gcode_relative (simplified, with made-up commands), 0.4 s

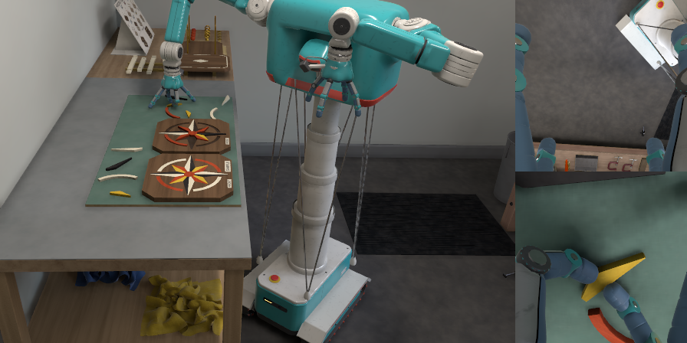R 200 -568 13, 1 -1 -100, 42 91 0, 12, tips 0 -13 111, 90 0 113, 0 12 111, -91 0 113. L 404 207 293, 0 0 -100, 0 -100 0, 126, tips 0 73 123, 73 0 123, 0 -73 123, -73 0 123. Base. Camera 1548 732 793, -73 -47 -50, -57 82 5

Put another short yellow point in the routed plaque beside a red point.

T1 G91 G1 X-0.1 Y0.4 Z10.9 A0.0 B0.0 C0.2 S0.0
T1 M100 (index) -1.4 0.0 1.2
T1 M100 (ring) 2.4 0.0 1.2
